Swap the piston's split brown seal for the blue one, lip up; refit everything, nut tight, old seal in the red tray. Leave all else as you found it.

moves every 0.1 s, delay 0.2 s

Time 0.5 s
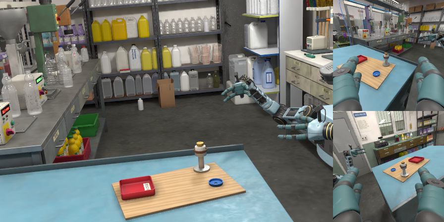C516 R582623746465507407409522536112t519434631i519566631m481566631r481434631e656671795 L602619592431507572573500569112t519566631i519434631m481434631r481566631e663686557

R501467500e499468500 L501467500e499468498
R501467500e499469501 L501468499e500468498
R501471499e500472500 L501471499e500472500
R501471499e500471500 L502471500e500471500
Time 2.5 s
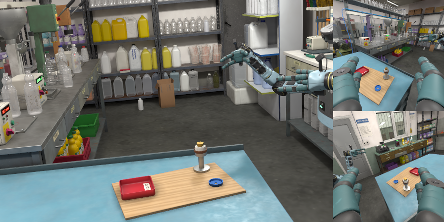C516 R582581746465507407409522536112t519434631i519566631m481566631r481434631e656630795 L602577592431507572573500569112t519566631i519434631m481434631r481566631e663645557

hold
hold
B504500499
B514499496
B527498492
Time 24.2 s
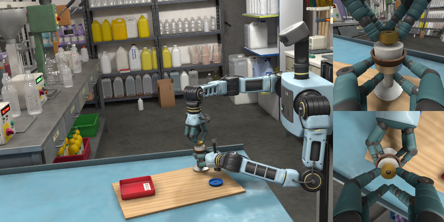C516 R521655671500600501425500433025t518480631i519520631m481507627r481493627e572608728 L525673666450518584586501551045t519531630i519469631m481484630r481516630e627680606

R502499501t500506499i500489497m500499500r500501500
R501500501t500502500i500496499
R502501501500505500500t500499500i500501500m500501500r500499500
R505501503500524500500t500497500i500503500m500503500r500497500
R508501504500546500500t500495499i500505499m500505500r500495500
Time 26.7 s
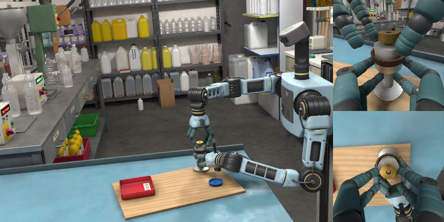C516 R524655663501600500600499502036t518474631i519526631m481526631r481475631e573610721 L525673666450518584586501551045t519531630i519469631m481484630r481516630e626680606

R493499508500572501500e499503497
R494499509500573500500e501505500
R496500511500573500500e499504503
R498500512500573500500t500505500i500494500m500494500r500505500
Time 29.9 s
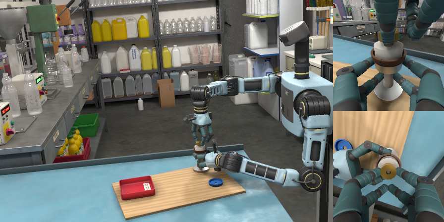C516 R528655670500600500435500576024t518480631i519520631m481506627r481492627e571610733 L525673666450518584586501551045t519531630i519469631m481484630r481516630e627680606

R491498503500426500500
R490497501500426500500 Li501544477m501537478r501465481
R490497499500427500500
R491497497500431500500
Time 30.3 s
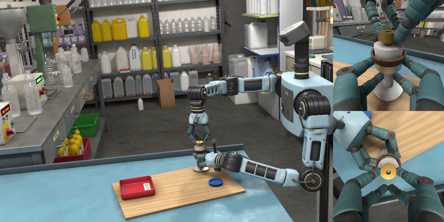C516 R524655672500600500400500502024t518480631i519520631m481506627r481492627e571609731 L525673666449518584586501551045t519531630i519469631m481484630r481516630e627680606

R494497498500450500500
R498498499
R500499500500489501500
hold
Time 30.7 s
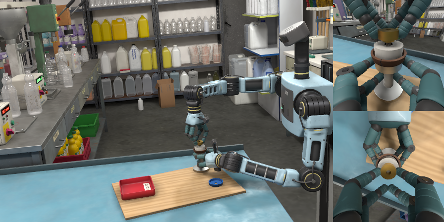C516 R521654671500600500422501437024t518480631i519520631m481506627r481492627e572608728 L525673666450518584586501551045t519531630i519469631m481484631r481516631e627680606

hold
hold
R502494501
R502487501 Lt500477493i501535485m501529485r501472487
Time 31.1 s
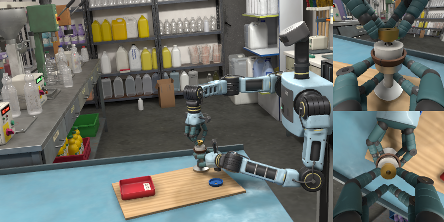C516 R521654671500600500426500433024t518480631i519520631m481506627r481492627e572608728 L525673666450518584586501551045t519531630i519469631m481484631r481516631e627680606

R501477503499501500500 Lt500492498i500513497m500511496r500490497
R499472507498502501500 L501499501500500500500t500501500i500499500m500499500r500501500
R496475519494506505500 Lt500503500i500497500m500497500r500503500
R493482532491510509500 Lt500505500i500495500m500495500r500505500
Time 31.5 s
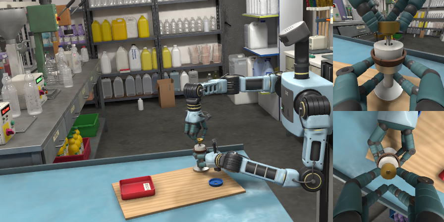C516 R521650671500600500426500433024t518480631i519520631m481506627r481492627e572605728 L525673666450518584586501551047t519532630i519468631m481483631r481517631e627680606

R490490541488512511500e502510562 Lt500517500i500483500m500472499r500528499
R489495545487514512500 Lm500474500r500528499
R489498545486514512500 L501496502498499498500t500508501i500492500m500480500r500520500
R489499544487514512500 L500493502495498496500t500499501i500500499
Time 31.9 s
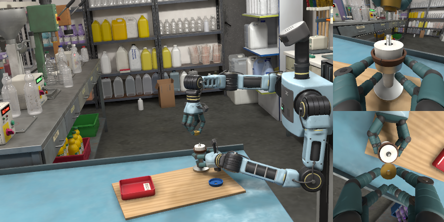C516 R518644681490599490420486442024t518480631i519520631m481506627r481492627e572607746 L525673666450518585586501551068t519543631i519459631m481469631r481531631e626680606

R489499544487514512500 L500486503491495493500t500496500i500503500
R490500543487514512500 L499481503488493490500
R490500542487514512500 L499478504485491488500t500499500
R490500539488513511500 L498476504484490488500e469494505
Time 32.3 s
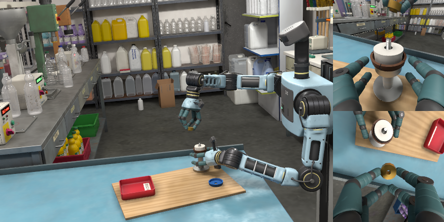C516 R513644695473594478415466459024t518480631i519520631m481506627r481492627e577611765 L525670667448526582584499554074t519545631i519455631m481456631r481545631e624679604

R492500531491510509500 L498475504483490487500e463492509
R495500521494507506500 L497475504483490487500e458488512
R498499511 L497475504483490487500e454484513
R500499505499502502500 L497475504484490487500
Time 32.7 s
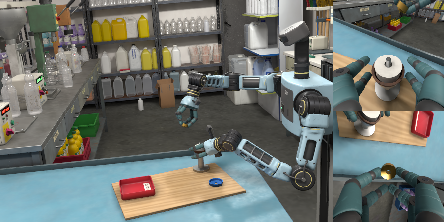C516 R509644707459587471415452477024t518480631i519520631m481506627r481492627e584615776 L524663668446548569578498562073t519545631i519456631m481456631r481545631e613676606

L498476503484490487500e451475509
R501500500 L498478503486491488500t500495500i500505500m500505500r500495500e453471504
L499482502489493491500e463474500
L500488501492495494500e474480498
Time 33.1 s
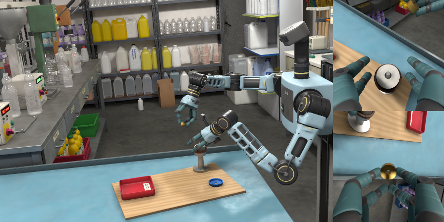C516 R508644709456585470416450480024t518480631i519520631m481506627r481492627e585615778 L523656669448567553570499571073t519545631i519456631m481456631r481545631e597669609

L501493500t500497500i500506500m500505500r500495500e486488498
Lt500488499i500518498m500518498r500482498
Lt500495500i500507500m500507500r500493500
Lt500502500i500496500m500497500r500503500
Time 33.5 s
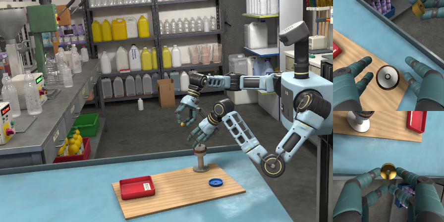C516 R508644709456585471416450480024t518480631i519520631m481506627r481492627e585615778 L522652670450575543566500575061t519539631i519462631m481462631r481539631e591664608

hold
hold
Lr500503500
hold
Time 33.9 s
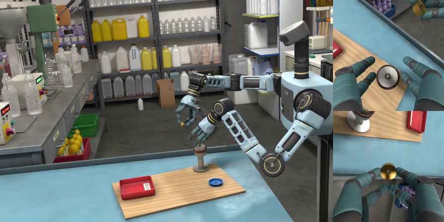C516 R508644709456585471416450480024t518480631i519520631m481506627r481492627e585615778 L522652670450575543566500575059t519538631i519463631m481463631r481537631e591664608

R501499498 L501500499
hold
hold
hold
hold
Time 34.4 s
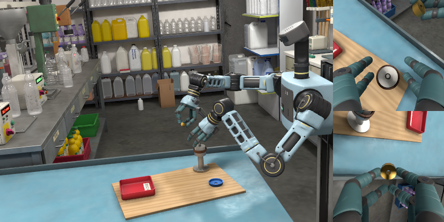C516 R508644708456585471416450480024t518480631i519520631m481506627r481492627e585615778 L522653669450575543566500575061t519539631i519461631m481462631r481539631e591664608

L501503499t500497500i500505500m500505500r500495500
L500507499t500490499i500515498m500515498r500485498e501499492
L500510499t500490500i500505500m500505500r500495500e501499488
L500510499t500495500i500505500m500505500r500495500e501498487
L500507499t500497500i500505500m500505500r500495500
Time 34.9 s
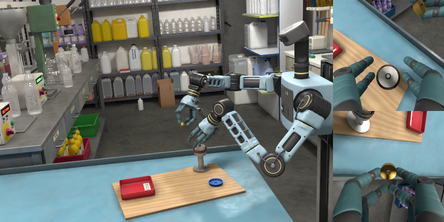C516 R508644708456585471416450480024t518480631i519520631m481506627r481492627e585615778 L522654669450575543566500575048t519533631i519469630m481469631r481531631e591664606

Lt500488497i500521495m500521495r500479495
Lt500495499i500506499m500506499r500494499
Lt500502500i500497501m500499500r500500501
Lt500506502
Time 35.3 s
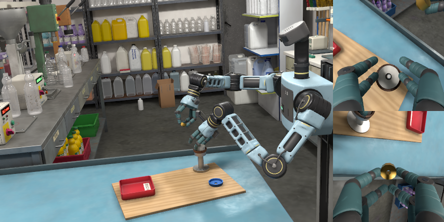C516 R508644708456585471416450480024t518480631i519520631m481506627r481492627e585615778 L522656669450575543566500575028t519523630i519480629m481473631r481528631e591664604

hold
Lr500499500
hold
L501495500i500499500m500501501r500498499e496496498
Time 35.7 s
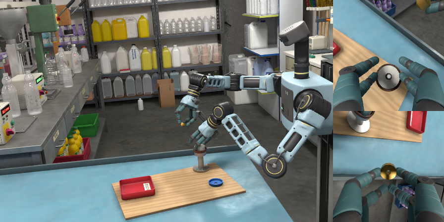C516 R508644708456585471416450480024t518480631i519520631m481506627r481492627e585615778 L522656669450575543566500575039t519528631i519473631m481471631r481529632e591664604

L501486500e490489494
L501477500e485484494
L501469499e481480496
L498468492500498500500e481476490
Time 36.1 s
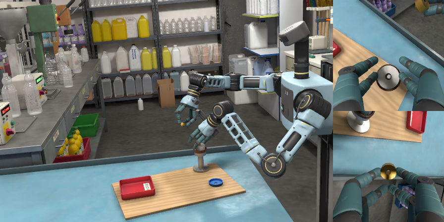C516 R508644708456585471416450480024t518480631i519520631m481506627r481492627e585615778 L522653669450575543566500575040t519528631i519472631m481471632r481529631e589661603

L491471480500494500500m500502499e485478485
L483481465500491500500r500498499
L476491452501488500500m500503499
L473503446500486500500
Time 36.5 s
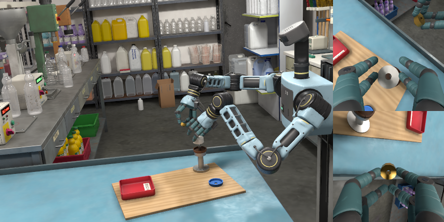C516 R508644708456585470416450480024t518480631i519520631m481506627r481492627e585615778 L519644664448575541562500578040t519528631i519472631m481471631r481529631e584654599

L472512445500486500500r500498500e512502478
L476526452500488501500e517509482
L483542466500491501500e523516486
L491555480r500497500e527520489
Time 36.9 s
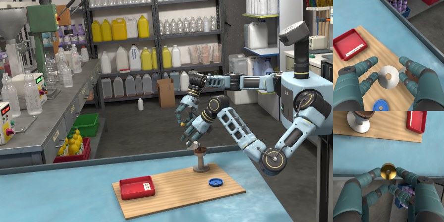C516 R508644708456585471416450480024t518480631i519520631m481506627r481492627e585615778 L510647646443575533550499587040t519528631i519472631m481471631r481529631e588654591

L496562490499497500500e528521493
L500560496m500503499
L501553499
L502542500
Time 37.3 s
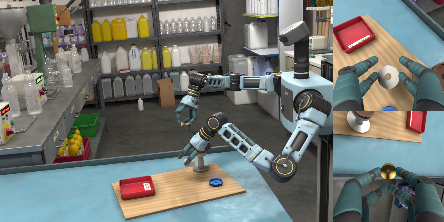C516 R508644708456585471416450480024t518480631i519520631m481506627r481492627e585615778 L507666641441575530546500589040t519528631i519472631m481471631r481529631e597661588

L502530500
L502519500
L502510500m500503500
hold
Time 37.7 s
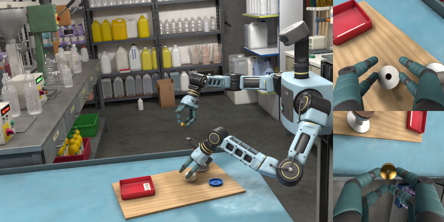C516 R508644708456585471416450480024t518480631i519520631m481506627r481492627e585615778 L507678641441575530545500589040t519528631i519472631m481471631r481529631e601664587

Lr500496500
hold
hold
L501500500
L501502500
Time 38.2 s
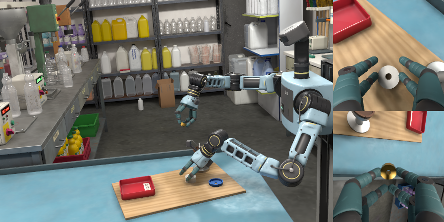C516 R508644708456585471416450480024t518480631i519520631m481506627r481492627e585615778 L508679641441575530545500589040t519528631i519472631m481471631r481528632e602664587

L501504500m500504499
L501505500
Lr500497499
hold
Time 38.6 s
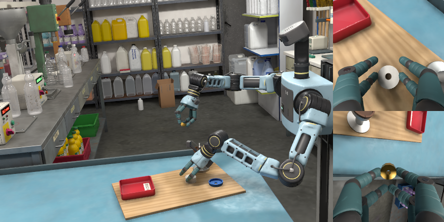C516 R508644708456585471416450480024t518480631i519520631m481506627r481492627e585615778 L508680641441575530545500589040t519528631i519472631m481472631r481528632e602664587

hold
L500501500r500496499
hold
hold
L501500500t500501500i500499500m500503500r500497499
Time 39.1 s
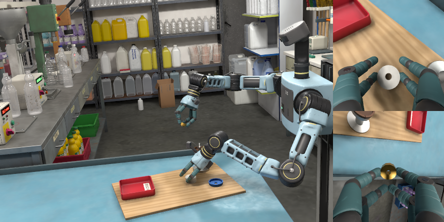C516 R508644708456585471416450480024t518480631i519520631m481506627r481492627e585615778 L507681641441575530545500589040t519528631i519472631m481472631r481528631e602664587

Lt500510499i500490500m500493500r500507499
Lt500510499m500491500r500509499
Lt500508500m500490500r500510500
Lm500494500r500506500
Lr500503501
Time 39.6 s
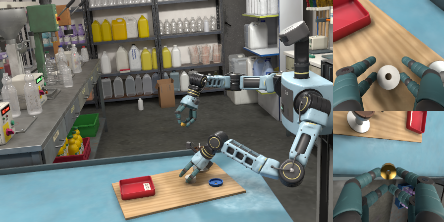C516 R508644708456585471416450480024t518480631i519520631m481506627r481492627e585615778 L507681641441575530545500589056t519537631i519465631m481466631r481534630e602664587

L501498500
L501492500
L501483500
L501468500e488494503
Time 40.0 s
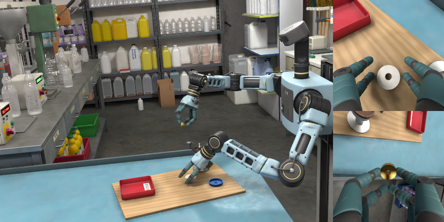C516 R508644708456585471416450480024t518480631i519520631m481506627r481492627e585615778 L508681641441575530545500589060t519539631i519463631m481462631r481539631e602664587

L501455500r500499500e483490504
L501445500e477486505
L502439501e474482505
L504438506e473480507
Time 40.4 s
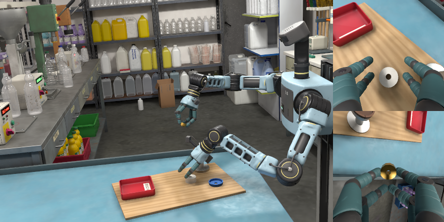C516 R508644708456585471416450480024t518480631i519520631m481506627r481492627e585615778 L507670641441575530545500589060t519539631i519462631m481462631r481538631e597661588

L509441513501501502500t500506500i500493500m500494500r500506500e475482510
L517455527502503504500t500507500i500492500m500493500r500507500e483491513
L524472540504504506500e492501515
L529486550505505507500r500504500e499509517
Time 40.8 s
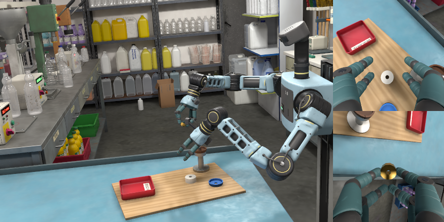C516 R508644708456585471416450480024t518480631i519520631m481506627r481492627e585615778 L509651644441575530546500589065t519541631i519460631m481460631r481540631e589656590

L531496553505506508500m500498500e504513518
L529507548504506507500
L524517540504505506500
L516523526
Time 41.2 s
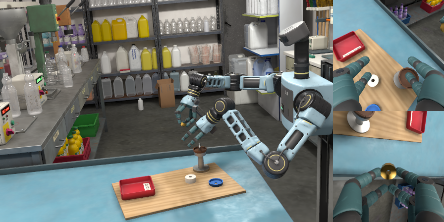C516 R508644708456585471416450480024t518480631i519520631m481506627r481492627e585615778 L517646660437568537551500586074t519545631i519455631m481455631r481545631e590659596

L509522513
L504515504
hold
hold
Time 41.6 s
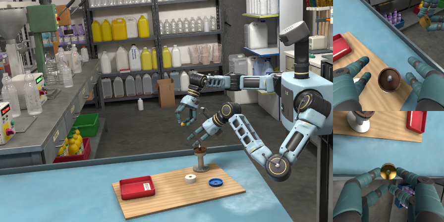C516 R508644708456585471416450480024t518480631i519520631m481506627r481492627e585615778 L522653668435564541553500585074t519545631i519455631m481455631r481545631e594663596

hold
hold
L501505500i500501500m500501500
L501511500t500496500i500507500m500506500r500494500
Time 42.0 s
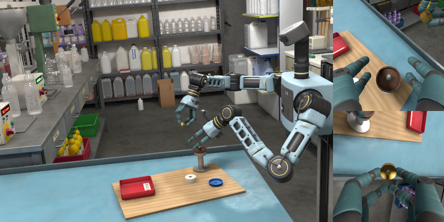C516 R508644708456585471416450480024t518480631i519520631m481506627r481492627e585615778 L522654669435564541554500584074t519545631i519455631m481455631r481545631e595663596

L501514500i500505500m500505500r500496500
L502514499t500490500i500505500m500505500r500490500
L502510499t500495500i500505500m500505500r500495500
Lt500495500i500505500m500505500r500495500
